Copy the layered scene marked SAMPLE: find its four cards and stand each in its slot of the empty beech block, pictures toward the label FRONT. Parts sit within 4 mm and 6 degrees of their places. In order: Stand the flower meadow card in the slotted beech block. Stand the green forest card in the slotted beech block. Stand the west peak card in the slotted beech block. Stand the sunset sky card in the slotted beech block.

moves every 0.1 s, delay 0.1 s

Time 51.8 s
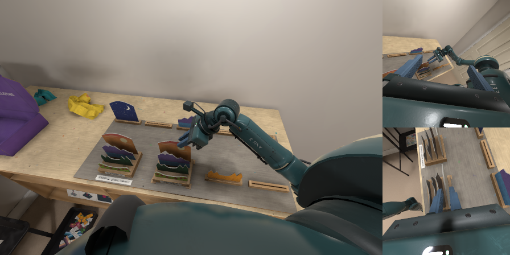C547 R491610338436576510515500599016e581601294 L430522303584532544554460426110e374564234 E479547

R532466495e522488502
R545475493499499500527e534485491
R549482492e538485483
R543487493500500500515e534487482
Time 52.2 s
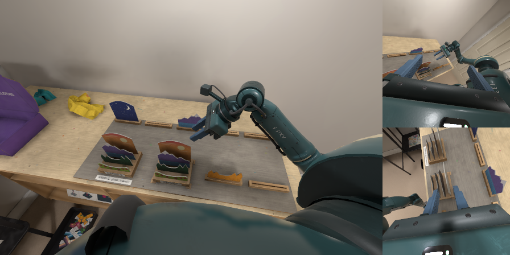C547 R507598335436576509515500599044e593596291 L430522303584532544554460426110e374564234 E479547

R533492495e526490484
R521495497
R509498499
hold
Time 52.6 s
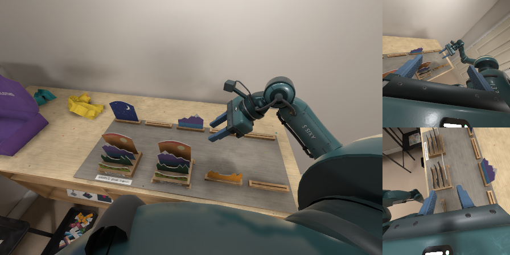C547 R517595334436576510515500599050e600593286 L430522303584532544554460426110e374564234 E479547

R500501500
hold
hold
hold
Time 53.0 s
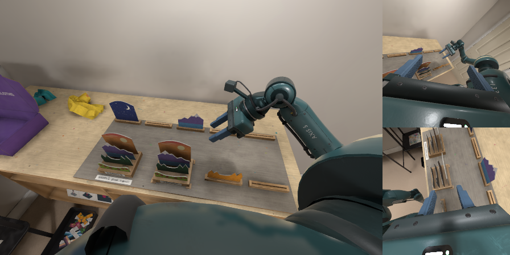C547 R517596334436576510515500599050e600593286 L430522303584532544554460426110e374564234 E479547

hold
hold
hold
